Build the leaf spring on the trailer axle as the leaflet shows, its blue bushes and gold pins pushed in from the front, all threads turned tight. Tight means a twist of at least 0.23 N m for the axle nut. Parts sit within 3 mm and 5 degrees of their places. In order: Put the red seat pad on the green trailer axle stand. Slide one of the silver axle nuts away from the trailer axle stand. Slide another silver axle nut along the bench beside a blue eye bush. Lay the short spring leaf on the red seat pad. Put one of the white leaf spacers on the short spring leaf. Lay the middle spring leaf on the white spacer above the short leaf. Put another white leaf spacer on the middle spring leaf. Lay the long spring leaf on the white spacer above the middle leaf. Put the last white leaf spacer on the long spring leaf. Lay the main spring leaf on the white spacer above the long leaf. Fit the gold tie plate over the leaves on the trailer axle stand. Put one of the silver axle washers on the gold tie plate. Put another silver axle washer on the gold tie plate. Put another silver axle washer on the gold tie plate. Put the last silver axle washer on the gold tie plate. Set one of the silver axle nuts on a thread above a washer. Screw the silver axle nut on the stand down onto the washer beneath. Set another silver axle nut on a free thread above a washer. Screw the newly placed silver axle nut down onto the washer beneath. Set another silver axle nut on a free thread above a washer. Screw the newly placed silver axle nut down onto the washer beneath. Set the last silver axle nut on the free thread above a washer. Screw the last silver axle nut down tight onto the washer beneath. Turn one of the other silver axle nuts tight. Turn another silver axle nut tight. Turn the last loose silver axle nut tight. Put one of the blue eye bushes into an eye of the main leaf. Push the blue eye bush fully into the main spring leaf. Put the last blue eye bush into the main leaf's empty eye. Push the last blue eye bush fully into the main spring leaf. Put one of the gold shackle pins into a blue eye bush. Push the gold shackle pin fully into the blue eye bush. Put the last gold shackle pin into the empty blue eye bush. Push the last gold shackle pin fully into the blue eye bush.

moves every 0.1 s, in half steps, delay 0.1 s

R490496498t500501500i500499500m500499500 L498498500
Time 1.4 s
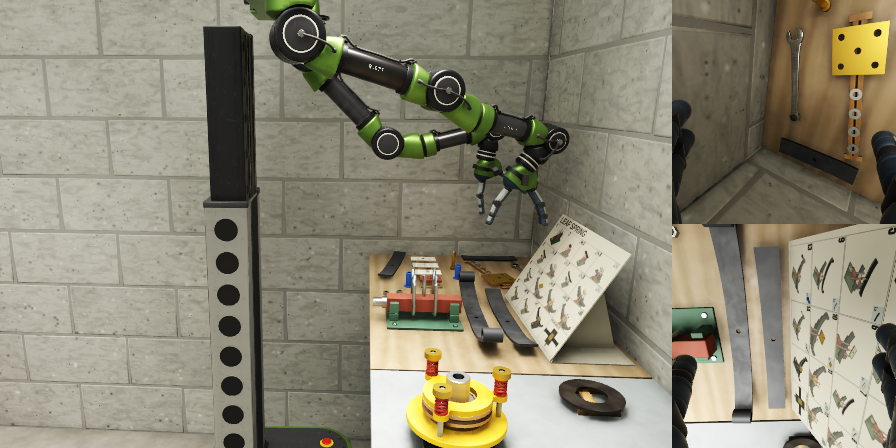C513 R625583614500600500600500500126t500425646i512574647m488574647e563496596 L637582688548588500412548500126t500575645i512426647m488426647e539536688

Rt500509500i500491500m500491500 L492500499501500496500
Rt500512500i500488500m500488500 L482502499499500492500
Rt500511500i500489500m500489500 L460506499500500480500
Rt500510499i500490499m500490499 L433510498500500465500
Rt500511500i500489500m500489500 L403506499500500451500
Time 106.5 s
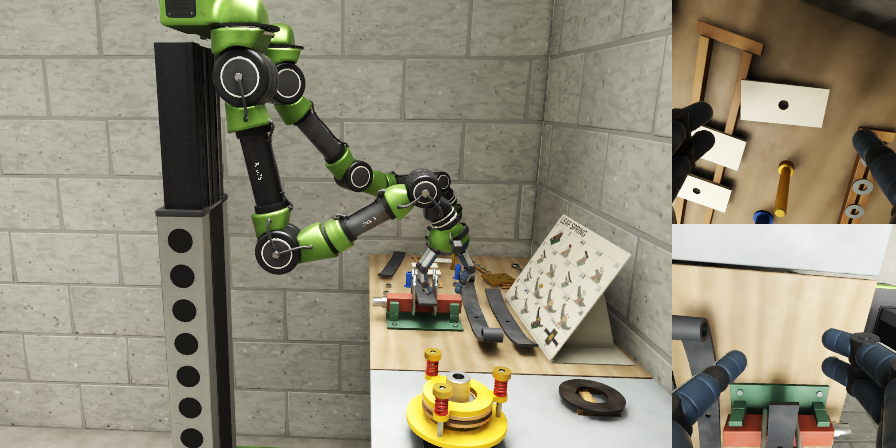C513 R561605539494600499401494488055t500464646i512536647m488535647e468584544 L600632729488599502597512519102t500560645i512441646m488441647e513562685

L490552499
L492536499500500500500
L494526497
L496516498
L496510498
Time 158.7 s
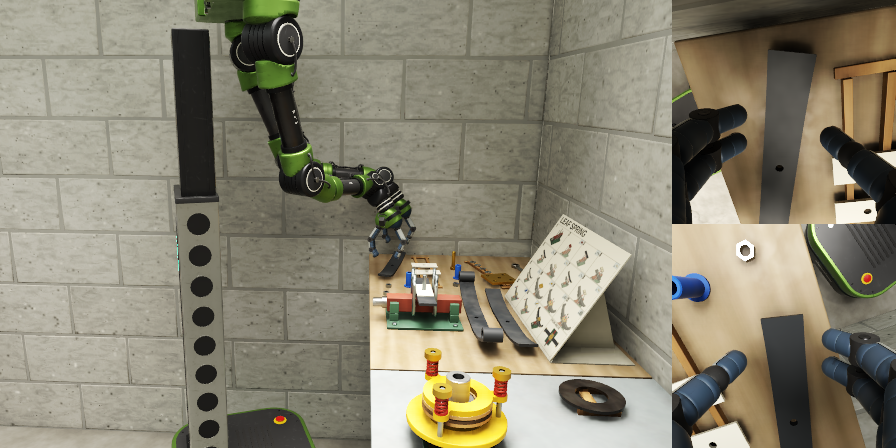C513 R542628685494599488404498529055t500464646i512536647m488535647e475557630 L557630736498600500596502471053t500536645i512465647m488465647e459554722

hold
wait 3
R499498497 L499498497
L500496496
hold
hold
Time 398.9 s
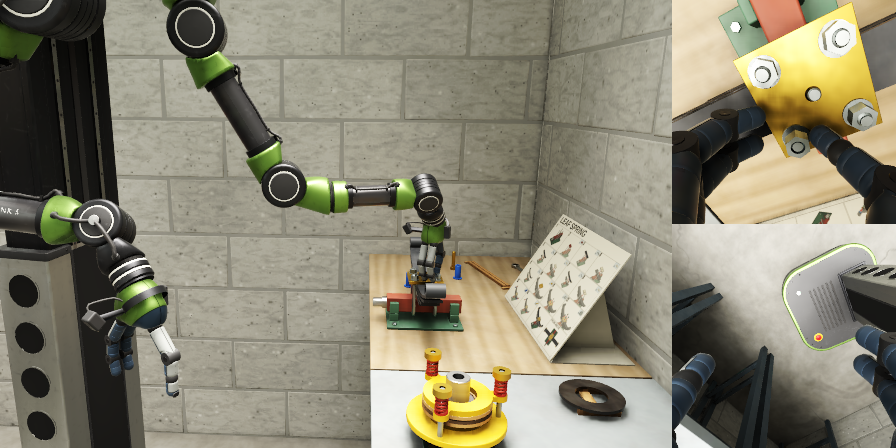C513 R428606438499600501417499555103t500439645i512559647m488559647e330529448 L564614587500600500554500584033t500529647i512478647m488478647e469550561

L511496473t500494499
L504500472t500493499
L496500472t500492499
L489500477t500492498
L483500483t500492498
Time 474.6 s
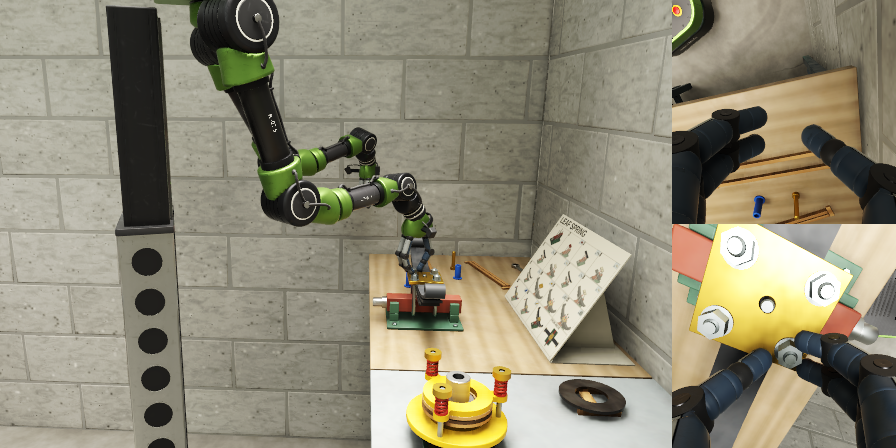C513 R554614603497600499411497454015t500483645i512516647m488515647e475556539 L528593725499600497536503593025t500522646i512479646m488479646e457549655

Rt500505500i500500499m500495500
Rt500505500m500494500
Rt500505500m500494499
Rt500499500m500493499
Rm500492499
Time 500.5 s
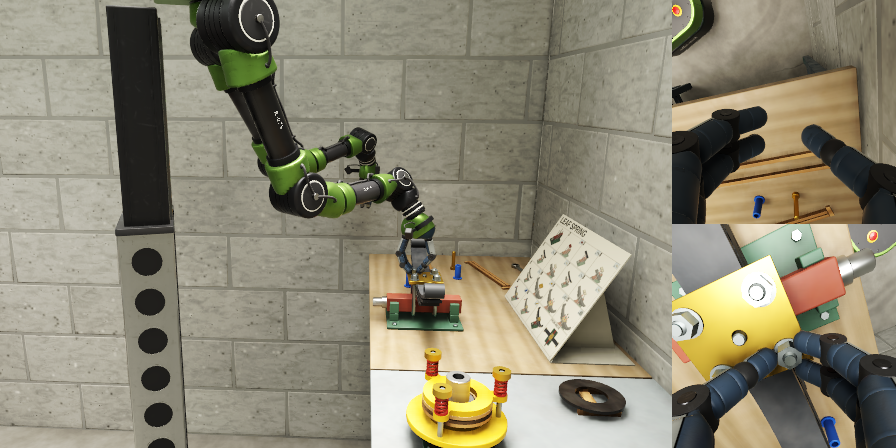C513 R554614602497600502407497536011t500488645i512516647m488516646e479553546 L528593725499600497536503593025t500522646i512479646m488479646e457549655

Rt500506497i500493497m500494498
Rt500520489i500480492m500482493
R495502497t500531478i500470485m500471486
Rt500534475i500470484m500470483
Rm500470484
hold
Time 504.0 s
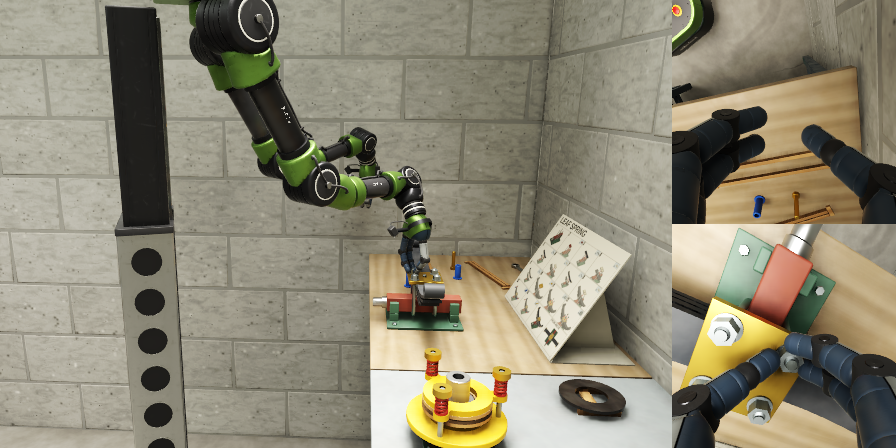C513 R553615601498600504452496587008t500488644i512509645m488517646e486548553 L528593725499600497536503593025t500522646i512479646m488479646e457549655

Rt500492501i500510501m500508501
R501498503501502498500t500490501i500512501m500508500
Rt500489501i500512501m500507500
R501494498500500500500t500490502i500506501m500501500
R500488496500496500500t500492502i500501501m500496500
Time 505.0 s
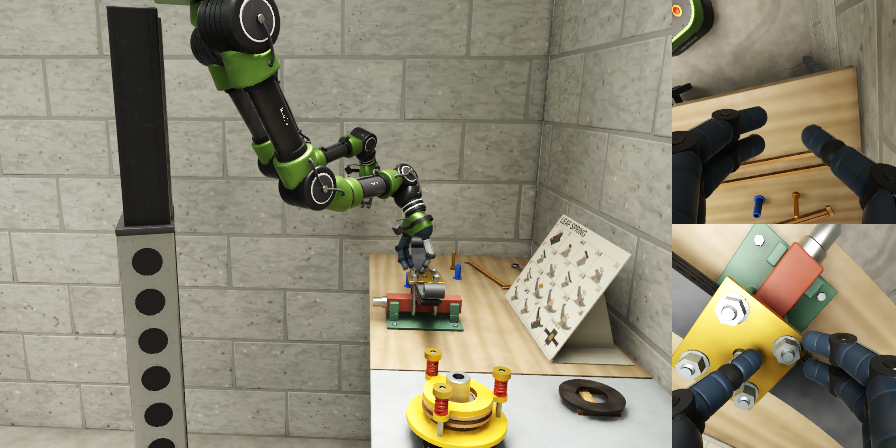C513 R554613602497600503430496571028t500476646i512521647m488521646e483550551 L528593725499600497536503593025t500522646i512479646m488479646e456549655

R499510497t500506500
Rt500506500i500495500m500495500
Rt500506500i500495500m500495500
Rt500506500i500495500m500495500
Rt500506500i500495500m500501500
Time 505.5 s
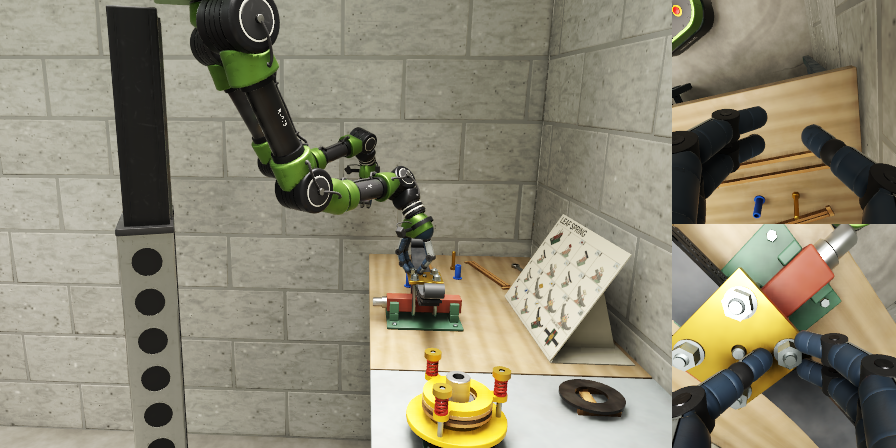C513 R554614602498600502423497563015t500484646i512516647m488516647e482551549 L528593725499600497536503593025t500522646i512479646m488479646e457549655

Rt500506500i500500499m500501500
Rt500505500
Rt500507496i500492497m500492497
Rt500521488i500479492m500480492
Rt500532478i500469485m500470485
Rt500534475i500469483m500469483
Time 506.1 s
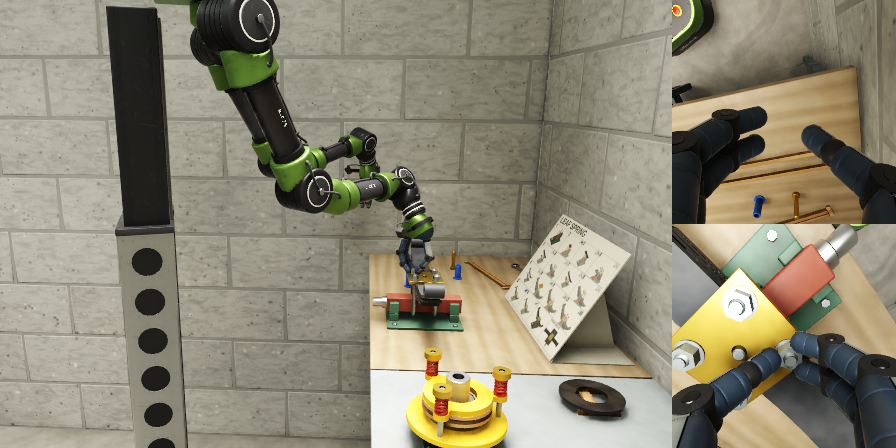C513 R554614602498600503423497563007t500490645i512513646m488514646e482551549 L528593725499600497536503593025t500522646i512479646m488479646e457549655

R498500499500500500500
hold
Rt500533476
hold
hold
R498504499499506497500
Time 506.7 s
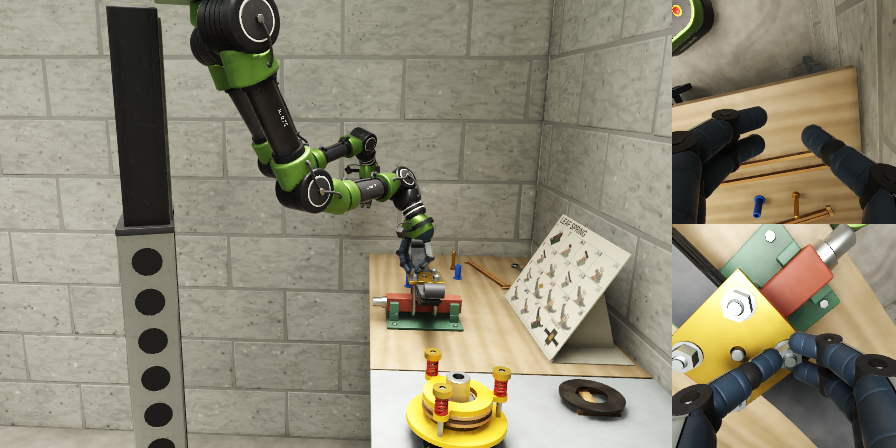C513 R554614602497600503423495563005t500490644i512512646m488513646e482551549 L528593725499600497536503593025t500522646i512479646m488479646e456549655

R496506498499514497500
R496506498498534499500
R496506498498552499500
R496506498498560499500
R498506499499554497500
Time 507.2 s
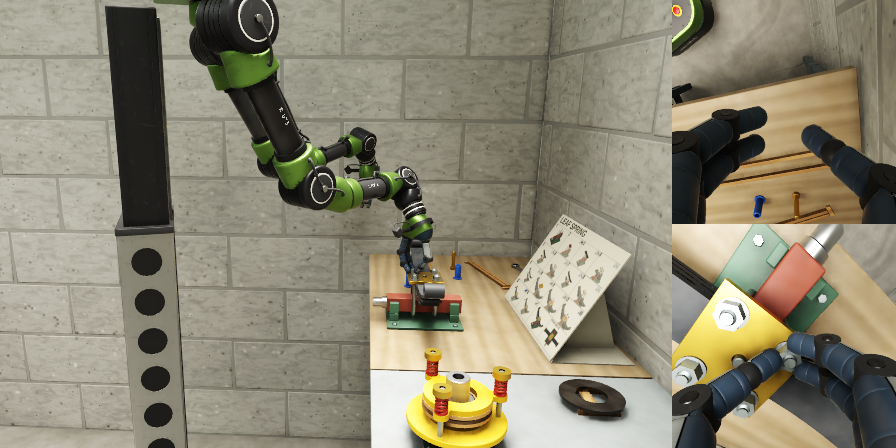C513 R554615601497600504436495577005t500490644i512511646m488514646e484550551 L528593725499600497536503593025t500522646i512479646m488479646e457549655

R500506500499538497500t500533477i500472484
hold
Ri500474485m500467482
hold
hold
R501506503497520496500
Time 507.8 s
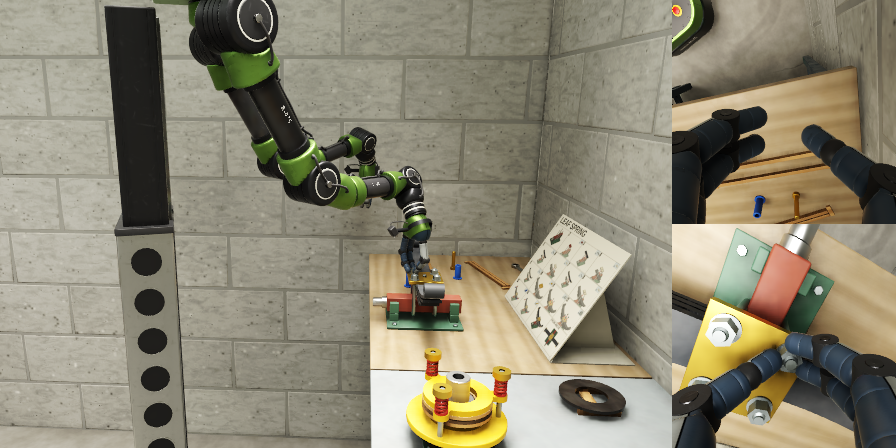C513 R553615601497600504452495588005t500490644i512509645m488515646e486548553 L528593725499600497536503593025t500522646i512479646m488479646e457549655

R499506502497536496500
R499506502497550496500
R501506503499550497500
R503506504498538499500t500534476i500478486m500468483
R501506503498522499500i500490494m500467483
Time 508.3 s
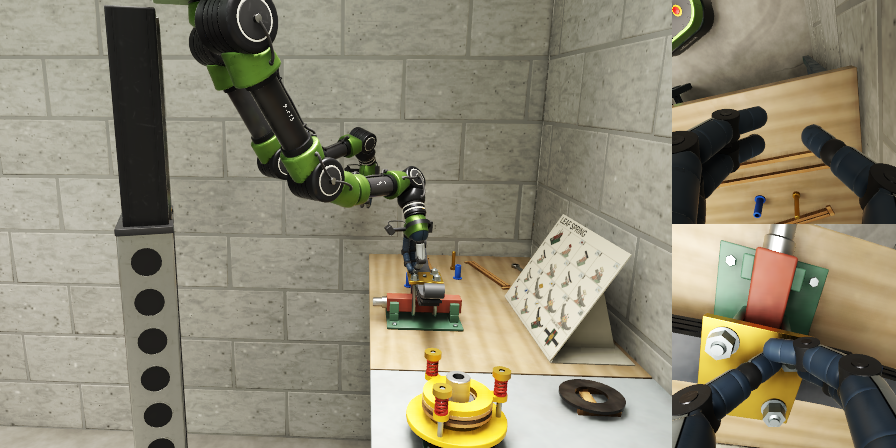C513 R553615601499600505475495597000t500490643i512495639m488516647e489546555 L528593725499600497536503593025t500522646i512479646m488479646e457549655

hold
hold
Rt500530479m500471484
hold
R491502504t500516491i500496498m500485493
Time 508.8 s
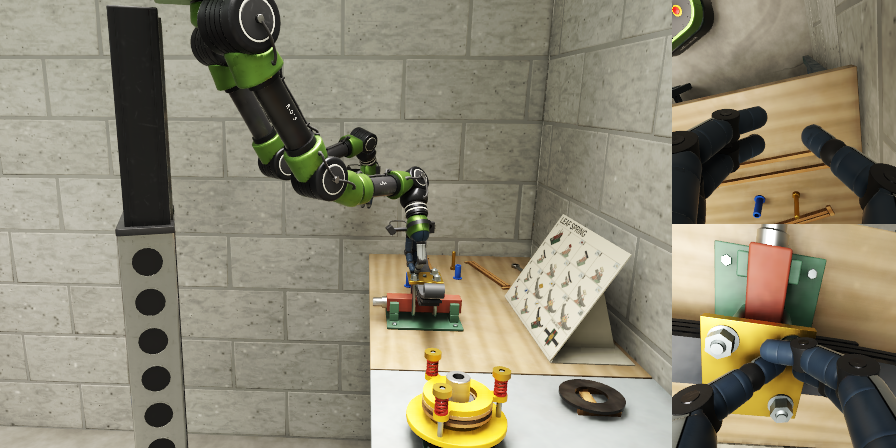C513 R555615601500600505481495598000t500493642i512493637m488513646e490545556 L528593725499600497536503593025t500522646i512479646m488479646e457549655

R491500504t500501500i500499500m500499500
R491498504t500499500i500502500m500502500
Rt500498500i500503501m500503500
Rt500498499i500505500m500505500
Rt500494500i500515504m500508500
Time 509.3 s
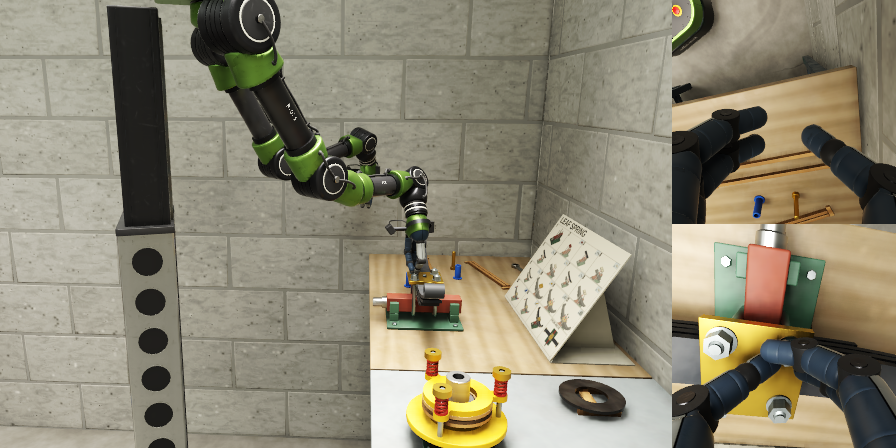C513 R554615601500600504481496598000t500489643i512493637m488515646e490545556 L528593725499600497536503593025t500522646i512479646m488479646e456549655

Rt500492502i500521507m500506500
R495496502t500491503i500525510m500504501
R498492504i500529511
R500486504t500494502i500534512
R501486507i500538511
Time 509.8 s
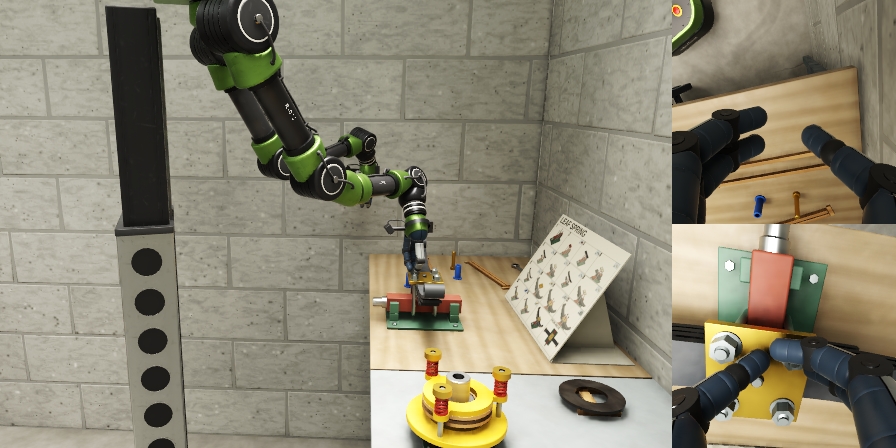C513 R553614601499600504481496598015t500480645i512502639m488521647e489545556 L528593725499600497536503593025t500522646i512479646m488479646e456549655

R500494504t500498501i500536509
Ri500518504
Ri500494499
Rt500501500i500485498
hold
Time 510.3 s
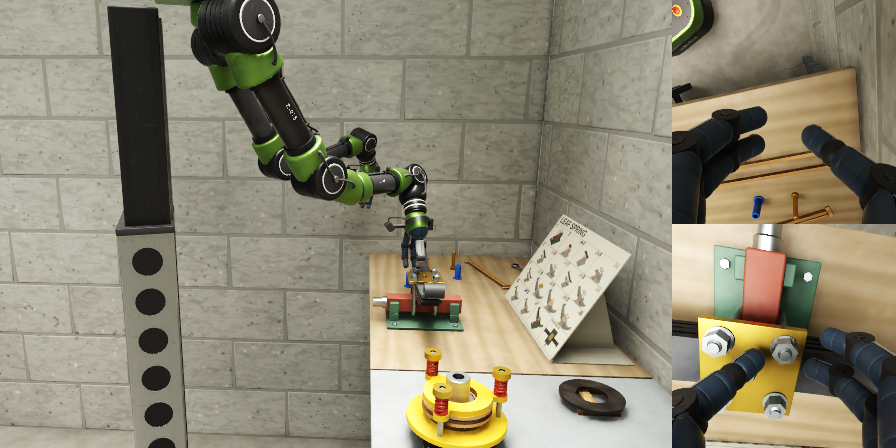C513 R554613602500600504481496598032t500477646i512532649m488521647e490545556 L528593725499600497536504593025t500522646i512479646m488479646e456549655

Ri500493499
hold
R499488497500486500500
R500468496500462500500
R499448488500430500500
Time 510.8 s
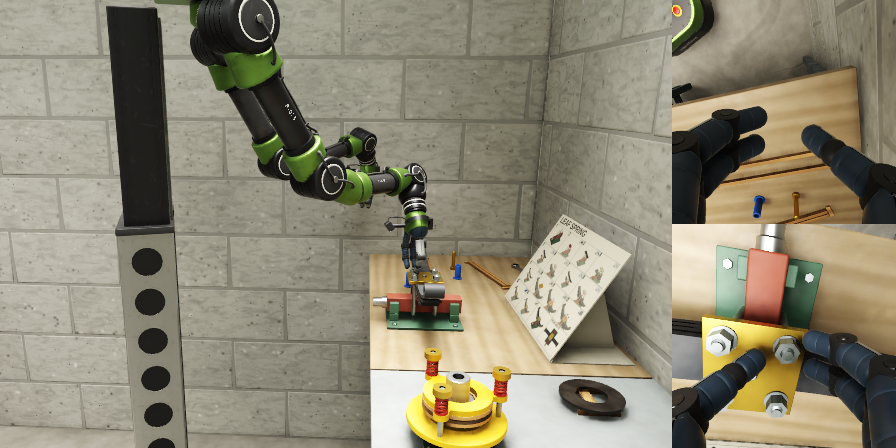C513 R554612602499600504478496597027t500478646i512522647m488521647e489545556 L528593725499600497536503593025t500522646i512479646m488479646e456549655

R497436479500404500500
R496438471500390500500
R497452465501386498500
R498474463499386497500
R500496464499388497500
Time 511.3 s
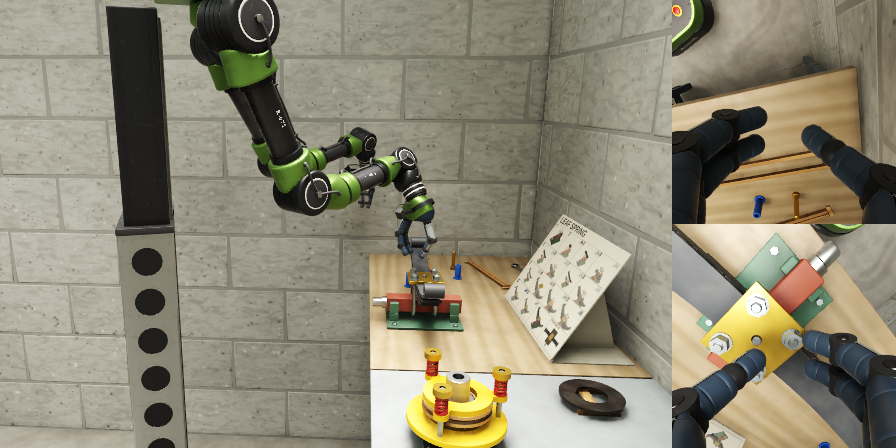C513 R553601598497600503420495560027t500478646i512522647m488521647e481552547 L528593725499600497536503593025t500522646i512479646m488479646e456549655

R500514464498390499500
R499528466500396500500
R500532469501410498500
R499528475501432498500
R499520484501458498500
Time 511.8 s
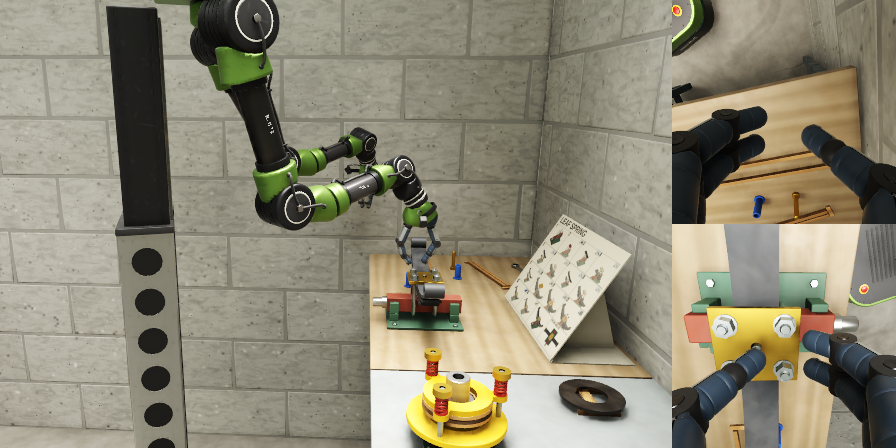C513 R554605591496600500401496490027t500478646i512522647m488521647e472557535 L528593725499600497536503593025t500522646i512479646m488479646e457549655

hold
hold
R499500497500498500500
hold
hold
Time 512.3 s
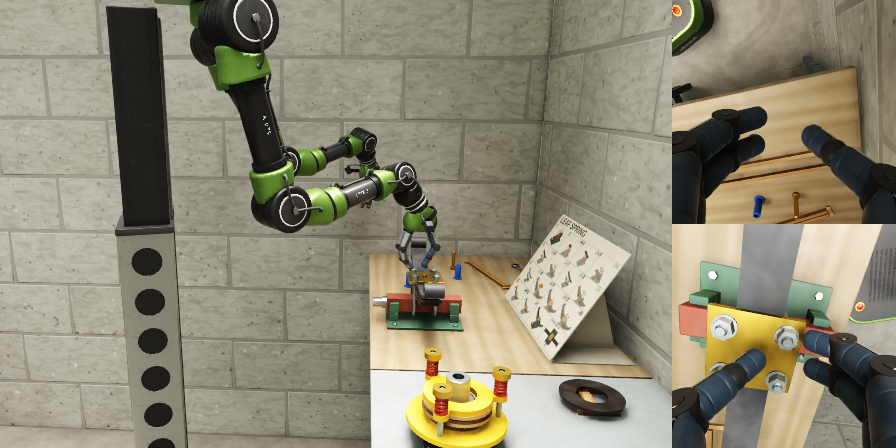C513 R554607590497600499403496477027t500478646i512522647m488521647e470558533 L528593725499600497536503593025t500522646i512479646m488479646e457549655

R496508498500484500500
R496518498500468500500
R495530497500462500500
R496534498502466501500
R497534496502478501500
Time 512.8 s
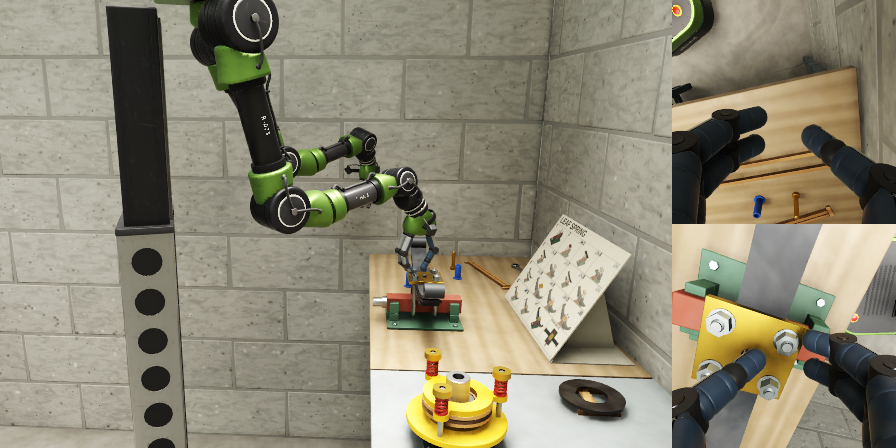C513 R553610590497600498408496461027t500478646i512522647m488521647e470558532 L528593725499600497536503593025t500522646i512479646m488479646e457549655

R497526496t500505500i500495500m500496500
R497516496t500506500i500494500m500495500
Rt500506500i500494500m500495500
Rt500506500i500494500m500495500
Rt500506500i500494500m500495500
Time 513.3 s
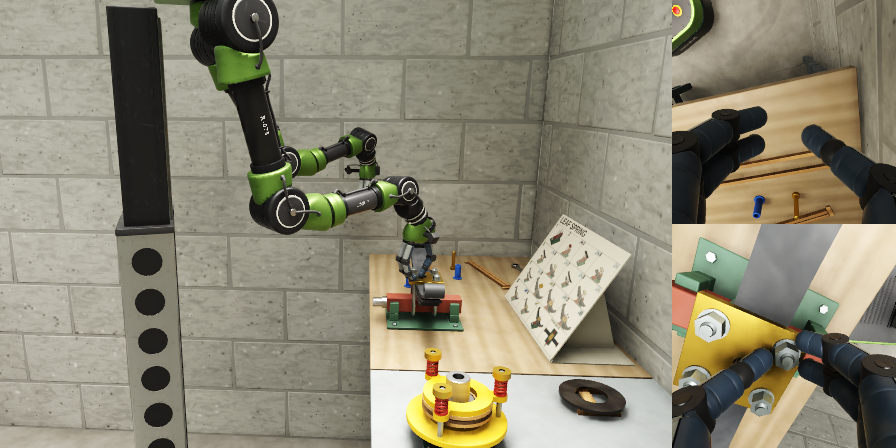C513 R553614590496600499411496455016t500484646i512516647m488517647e469559531 L528593725499600497536503593025t500522646i512479646m488479646e457549655

Rt500506500i500494500m500495500
Rt500500499i500493500m500499500
Rt500508496i500493497m500494497
Rt500523488i500483491m500482492
Rt500535477i500474484m500472485
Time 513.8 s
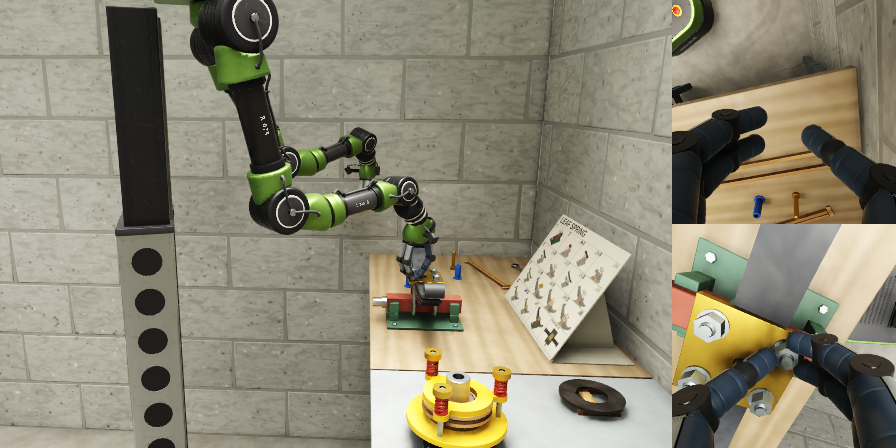C513 R553614590496600499411496455008t500487645i512510647m488513646e469559531 L528593725499600497536503593025t500522646i512479646m488479646e457549655

R498500499t500538473i500471482m500470483
Rt500537474m500471484
Rt500536475i500470482m500470484
R496498498501500498500
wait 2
R496502498501506498500
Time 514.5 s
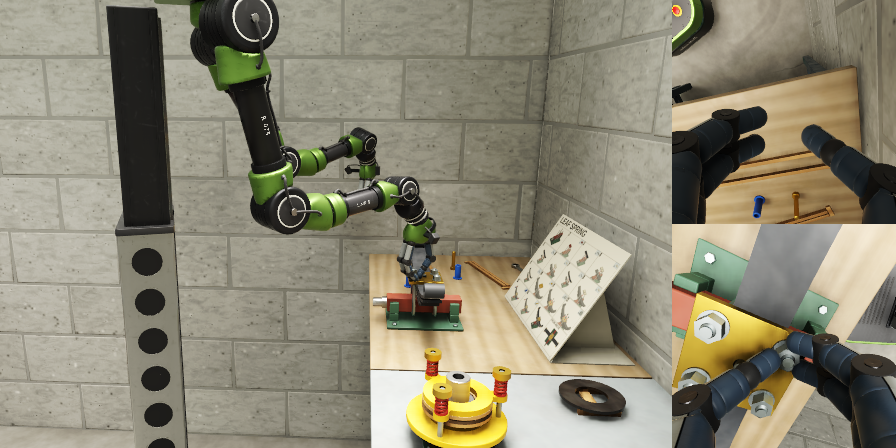C513 R553614590496600498411495455006t500489644i512510647m488512646e470559532 L528593725499600497536503593025t500522646i512479646m488479646e456549655

R496506498501514498500
R497506496501536498500
R497506496501558498500
R497506496501574498500
R497506496502580496500
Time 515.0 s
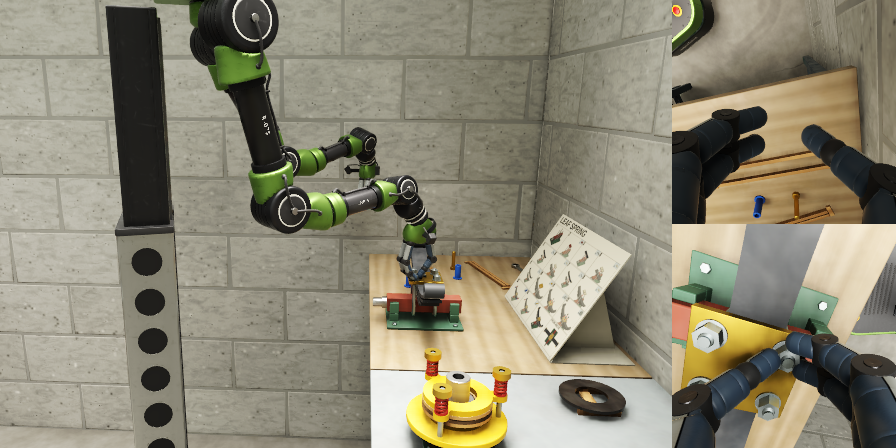C513 R553614589495600498405495470005t500489644i512510646m488513646e470558533 L528593725499600497536503593025t500522646i512479646m488479646e456549655

R496504498502572496500t500535476m500469482
R496504498502560496500
R496504498501538498500
hold
hold
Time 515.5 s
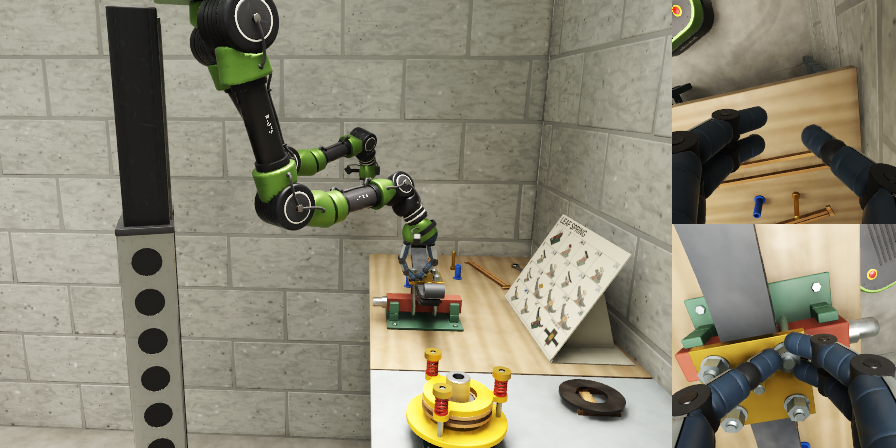C513 R553615589496600500401496517005t500489644i512509646m488513646e472557536 L528593725499600497536503593025t500522646i512479646m488479646e457549655

hold
hold
hold
R496504498501514498500
R496504498501530498500
R496504498501552498500
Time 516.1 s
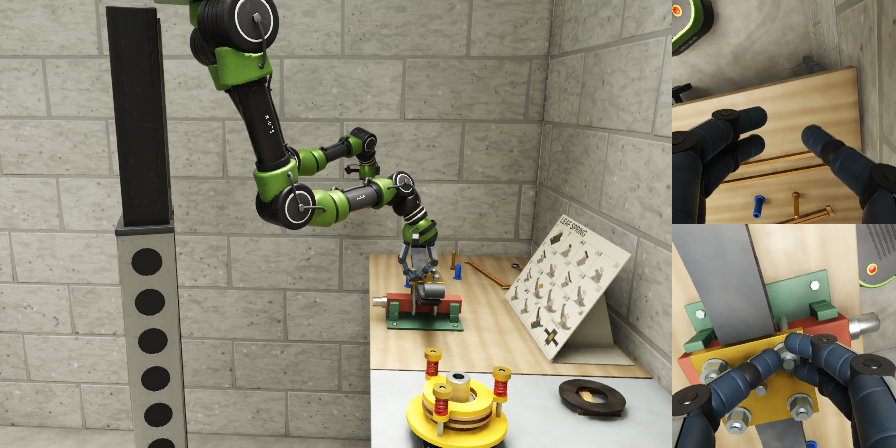C513 R553615589496600501402496521005t500489644i512509646m488513646e473557536 L528593725499600497536503593025t500522646i512479646m488479646e457549655

R496504498501566498500
R496504498499566497500
R496504500499556497500
R497504501499536497500t500534478m500468482
hold
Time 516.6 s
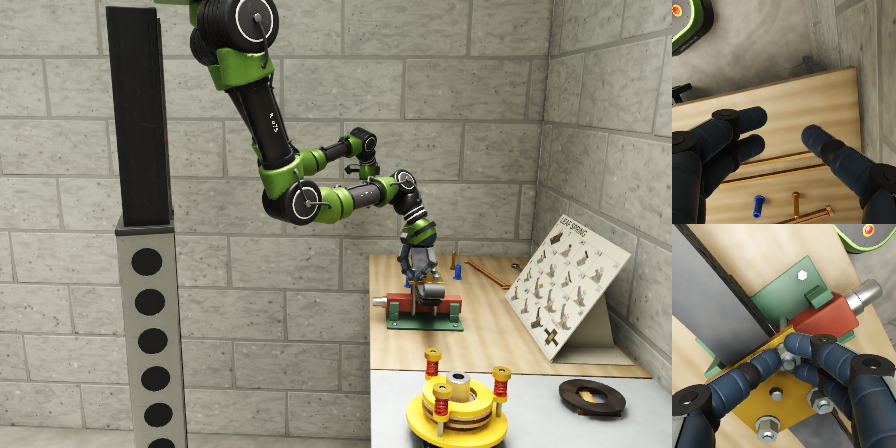C513 R553615589496600502418496557004t500489644i512509646m488513646e476556540 L528593725499600497536503593025t500522646i512479646m488479646e457549655

hold
hold
hold
R498504499501516498500
R498504499501532498500
R497504501501552498500
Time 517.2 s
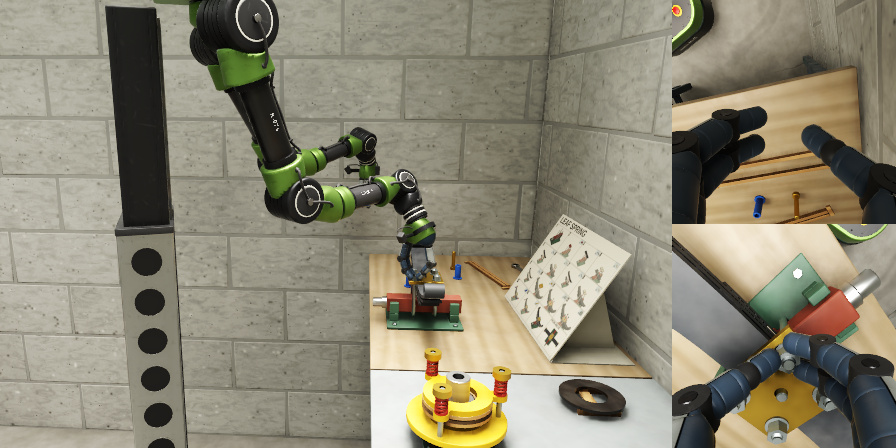C513 R553615589496600502423496564004t500489644i512508646m488513646e477555541 L528593725499600497536503593025t500522646i512479646m488479646e457549655

R497504501499564497500
R497504501499564497500
R497504501499556497500i500475484
R500504500499536497500
Ri500480488m500466480
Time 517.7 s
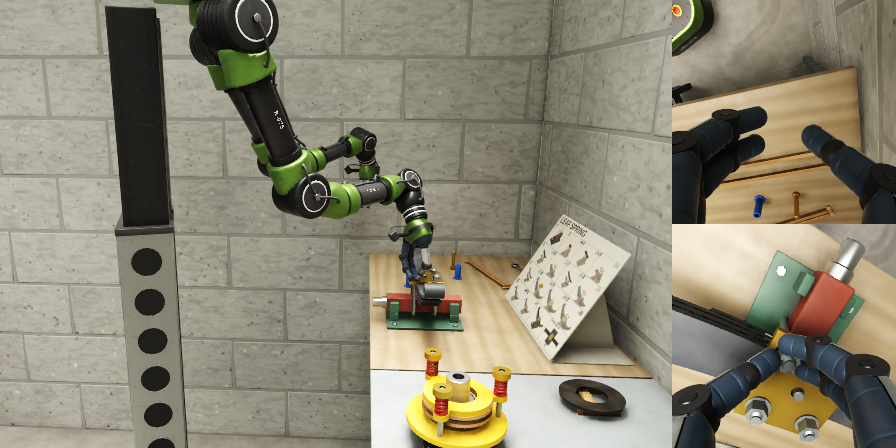C513 R552615588498600504454496589002t500489644i512504644m488514646e481553545 L528593725499600497536503593025t500522646i512479646m488479646e457549655

R502504501498508499500
hold
hold
hold
R502500501t500519491i500490495m500481492
R502498501t500499500i500499500m500499500
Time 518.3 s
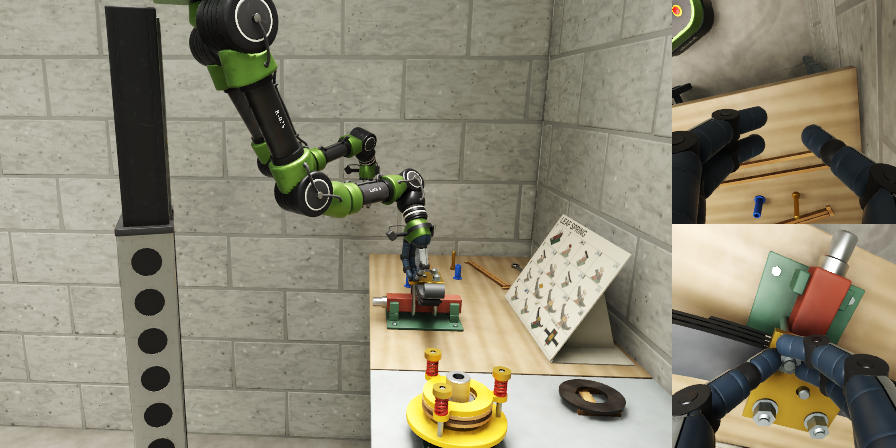C513 R552615588498600503461496592002t500489644i512503644m488514646e482552545 L528593725499600497536503593025t500522646i512479646m488479646e457549655

Rt500498500i500501500m500501500
R502498501t500498500i500503500m500503500
Rt500498500i500504500m500504500
Rt500493500i500513501m500507500
Rt500491501i500516502m500508500
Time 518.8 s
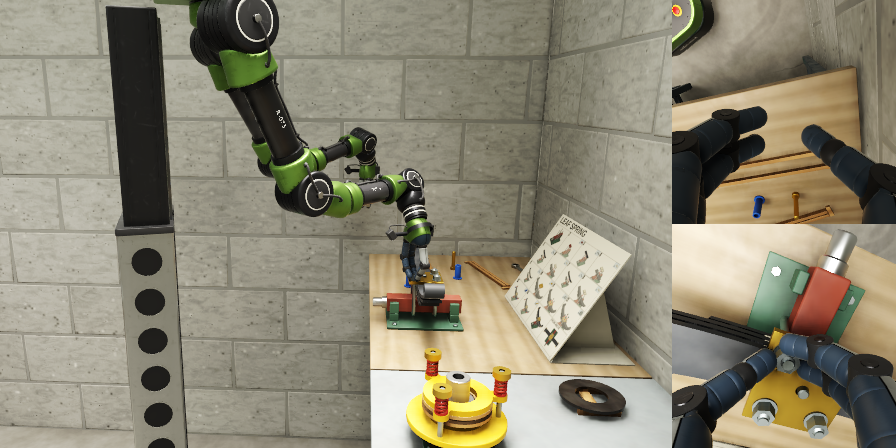C513 R552615589499600503461497592009t500486644i512506644m488517647e482552546 L528593725499600497536503593025t500522646i512479646m488479646e457549655

R500496500t500490501i500517502m500504500
R499490497t500496501i500509501m500499500
R497484496t500500501i500502500m500498500
R497486496i500498500
Rt500501500
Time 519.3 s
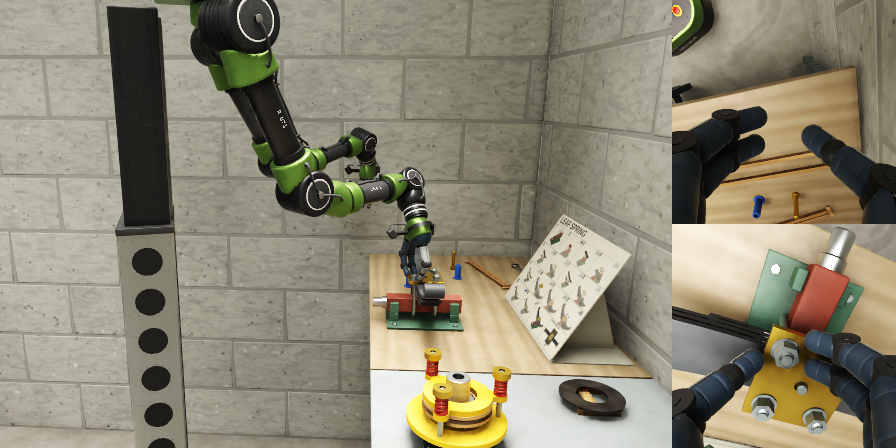C513 R553613589499600503462497592029t500477645i512523646m488522647e482552546 L528593725499600497536503593025t500522646i512479646m488479646e456549655

hold
hold
R499498497502482501500
R499498497502462501500
R499498497502428501500
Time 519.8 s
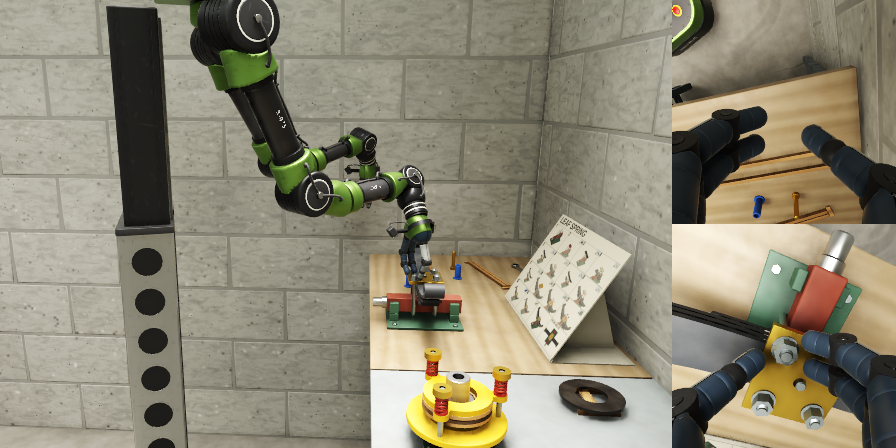C513 R553612589498600503457496590026t500478646i512521646m488521647e482552545 L528593725499600497536503593025t500522646i512479646m488479646e457549655

R499498497501404498500
R498498499501386498500
R498500499501382498500
R501500498501384498500
R501500498501394498500
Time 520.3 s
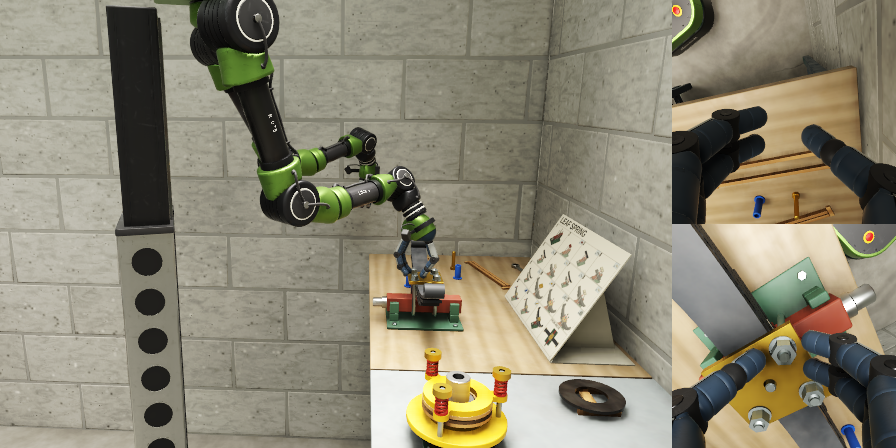C513 R553612589496600502408496540026t500478646i512521646m488521647e475556539 L528593725499600497536503593025t500522646i512479646m488479646e456549655

R502506496501422498500
R502512496501452498500t500504500i500496500m500496500
R500512496501478498500t500505500m500495500
Rt500505500i500496500m500495500
Rt500505500i500496500m500495500
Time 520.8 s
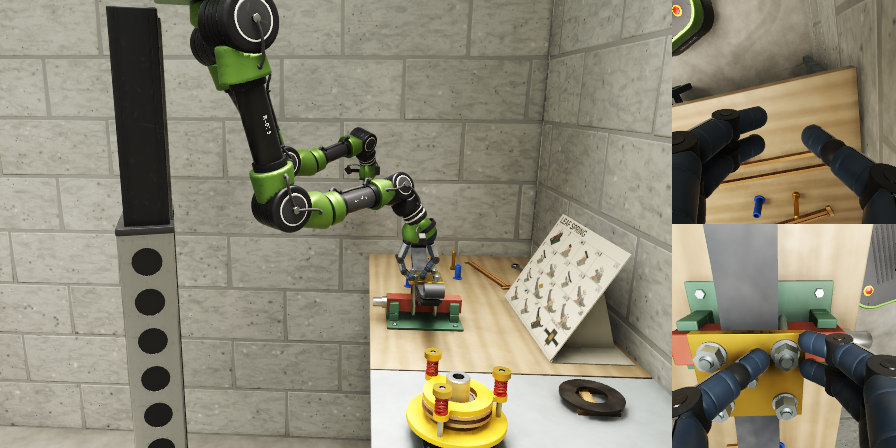C513 R553614589496600500400496496020t500481645i512518646m488518647e470558534 L528593725499600497536503593025t500522646i512479646m488479646e457549655

R499500497500500500500t500505500i500496500m500495500
Rt500505500i500496500m500498500
Rt500505500i500496500m500501500
Rt500499500i500496500
Ri500496500m500500499
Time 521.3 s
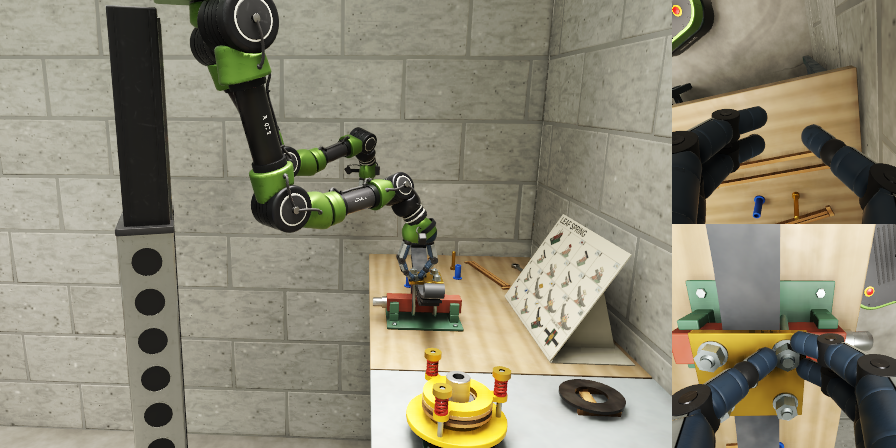C513 R553614589497600500400497495011t500487646i512513646m488517647e470558533 L528593725499600497536503593025t500522646i512479646m488479646e457549655

Ri500495500
Rt500499500i500495500
Rt500508497i500495498m500494498
Rt500523488i500485492m500482493
Rt500529483i500480488m500478490
Rt500526485
Rt500526485i500480489m500478490
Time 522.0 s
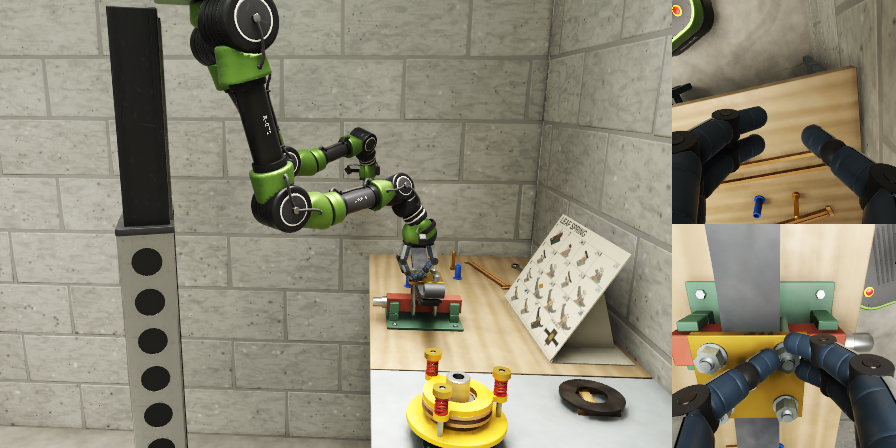C513 R553615589496600500400496496006t500489644i512509646m488515646e470558533 L528593725499600497536503593025t500522646i512479646m488479646e457549655

Ri500479489m500477490
Rt500527484i500479488m500477489
Rt500530481i500476486m500474487
Rt500533478i500473484m500471485
Rt500534477i500472483m500470484
Ri500474484
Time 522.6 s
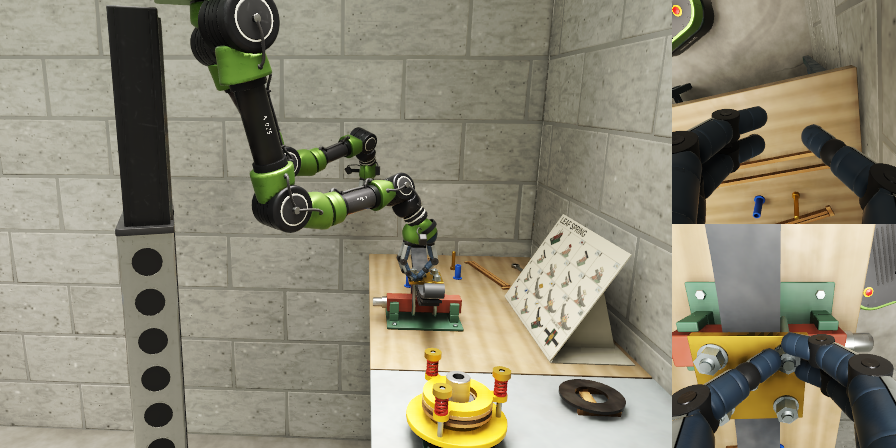C513 R553615589496600500400496496004t500489643i512507645m488515646e471558534 L528593725499600497536503593025t500522646i512479646m488479646e457549655

R496500498501504498500
R496504498501512498500
R496504498500532500500
R496504498500552500500
R496504498500558500500
R496502498501554498500
